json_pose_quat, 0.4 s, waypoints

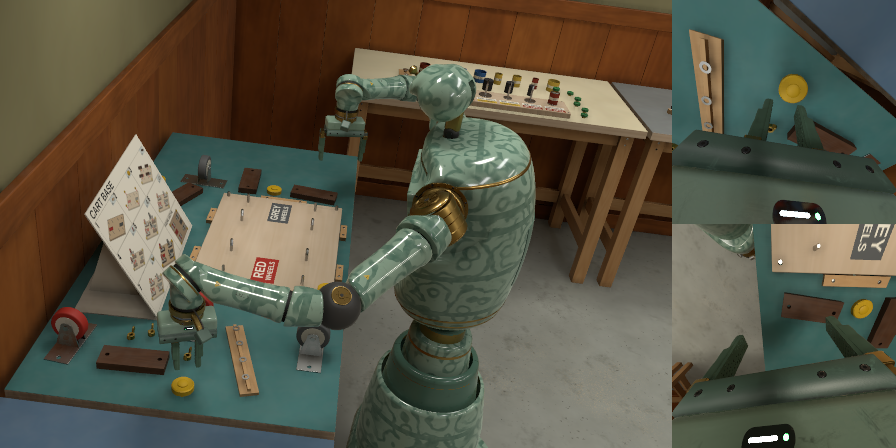R 391 -344 156, 0 0 -100, 92 39 0, 110. L 518 551 60, -1 -2 -100, 87 49 -2, 31. Base. Camera 107 1611 1073, 12 -86 -50, -97 -20 12
{"right": {"position": [0.391, -0.344, 0.156], "rotation": [0.001, -0.553, -0.833, -0.002], "gripper": 0.110}, "left": {"position": [0.518, 0.551, 0.060], "rotation": [0.001, 0.506, 0.863, -0.009], "gripper": 0.031}, "base": [0.000, 0.000, 0.000]}

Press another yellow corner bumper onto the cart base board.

{"right": {"position": [0.390, -0.344, 0.156]}, "left": {"position": [0.525, 0.569, 0.058], "rotation": [0.001, 0.505, 0.863, -0.004]}}
